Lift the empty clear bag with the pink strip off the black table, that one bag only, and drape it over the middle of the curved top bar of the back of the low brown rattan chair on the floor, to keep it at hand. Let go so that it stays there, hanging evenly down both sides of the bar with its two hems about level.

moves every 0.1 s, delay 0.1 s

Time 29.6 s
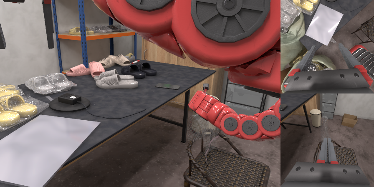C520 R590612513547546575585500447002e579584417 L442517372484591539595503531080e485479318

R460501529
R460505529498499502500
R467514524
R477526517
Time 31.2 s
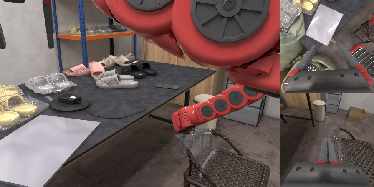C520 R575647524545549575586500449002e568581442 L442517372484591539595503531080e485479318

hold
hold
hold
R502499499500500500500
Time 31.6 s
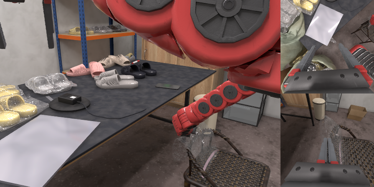C520 R576650523545550574586500448002e567579445 L442517372485591539595503531080e485479318

hold
hold
hold
hold
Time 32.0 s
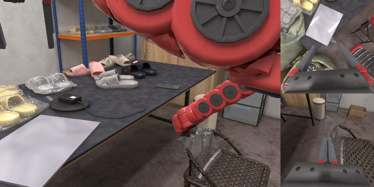C520 R576650523544550574586500448002e566579445 L442517372485591539595503531080e485479318

hold
hold
hold
hold
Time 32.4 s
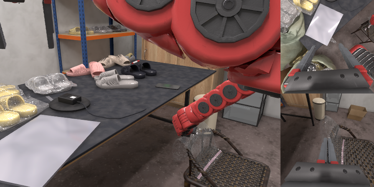C520 R576650523544550574586500448002e566579445 L442517372485591539595503531080e485479318

hold
hold
hold
hold
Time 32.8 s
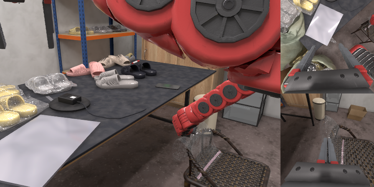C520 R576650523544550574586500448002e566579445 L442517372485591539595503531080e485479318

hold
hold
hold
hold
hold
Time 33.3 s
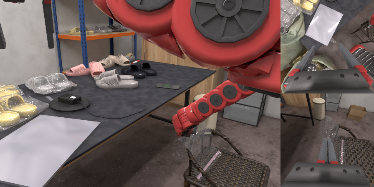C520 R576650523544550574586500448002e566579445 L442517372485591539595503531080e485479318

hold
hold
hold
hold
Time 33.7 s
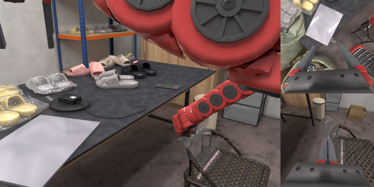C520 R576650523544550574586500448002e566579445 L442517372485591539595503531080e485479318

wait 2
R501498499500500500540
R501498499500500500540
R501498499500500500540
R502498499500500500540
R502498499500500500540
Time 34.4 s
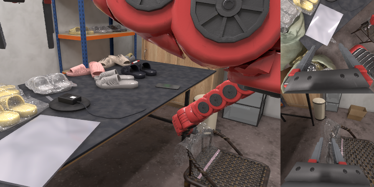C520 R576650523545550574586500448035e566579445 L442517372485591539595503531080e485479318

R502498499500500500531
hold
R501498499
R500496499e504505495
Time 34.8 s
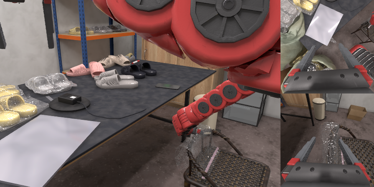C520 R576650523545550574586500448080e566579445 L442517372485591539595503531080e485479318

R498490498e511513486
R497483495e515517477
R496471493e515515472
R495462488
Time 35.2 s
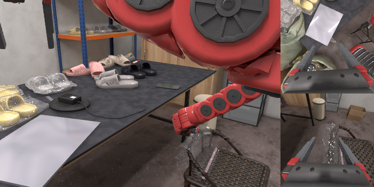C520 R575648523545551574585500448080e569582442 L442517372485591539595503531080e485479318

R496454486500500500500
R495449486499499501500
R496445484497498502500
R497444482496498502500
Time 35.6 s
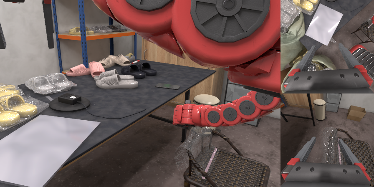C520 R573636519543552573586500449080e572584431 L442517372485591539595503531080e485479318

R498443482496498502500
R498448483495498502500e488479478
R499457486496498502500e488480484
R500468490497499501500
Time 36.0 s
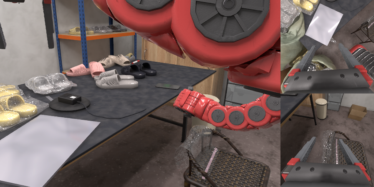C520 R571619513539558572588501452080e571580421 L442517372485591539595503531080e485479318

R500481494
hold
hold
hold
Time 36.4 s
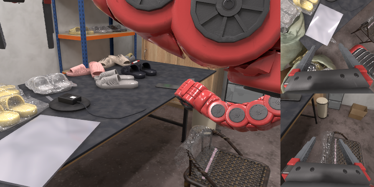C520 R571611510537560571588500453080e569576418 L442517372485591539595503531080e485479318

hold
hold
hold
hold
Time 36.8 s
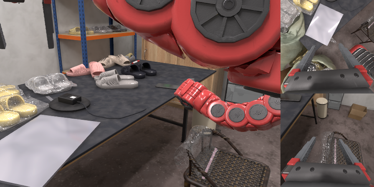C520 R571611510538560571588500453080e568576418 L442517372485591539595503531080e485479318

hold
hold
hold
hold
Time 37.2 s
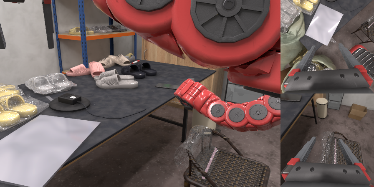C520 R571611510538560571588500453080e568576418 L442517372485591539595503531080e485479318

done
